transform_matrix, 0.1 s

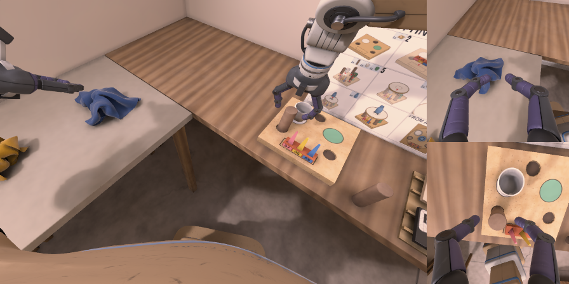R 499 -140 106, 16 -7 -98, -42 -91 -1, 64, tips 0 -42 146, 0 39 147. L 393 433 190, 73 -13 -67, -17 -98 0, 25, tips 0 21 146, 0 -21 146. Base. Camera 97 16 479, 55 10 -83, 18 -98 0
right matrix: 0.892 -0.423 0.162 0.499 -0.418 -0.906 -0.065 -0.140 0.174 -0.009 -0.985 0.106; gripper: 0.064; thumb: 0.000 -0.042 0.146; index: 0.000 0.039 0.147
left matrix: 0.660 -0.173 0.731 0.393 -0.116 -0.985 -0.129 0.433 0.742 0.000 -0.670 0.190; gripper: 0.025; thumb: 0.000 0.021 0.146; index: 0.000 -0.021 0.146
base: 0.000 0.000 0.000

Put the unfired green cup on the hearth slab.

right matrix: 0.880 -0.446 0.161 0.501 -0.439 -0.895 -0.079 -0.153 0.179 -0.001 -0.984 0.142; gripper: 0.071; thumb: 0.000 -0.044 0.146; index: 0.000 0.044 0.146
left matrix: 0.659 -0.173 0.732 0.393 -0.116 -0.985 -0.128 0.433 0.743 -0.001 -0.670 0.191; gripper: 0.026
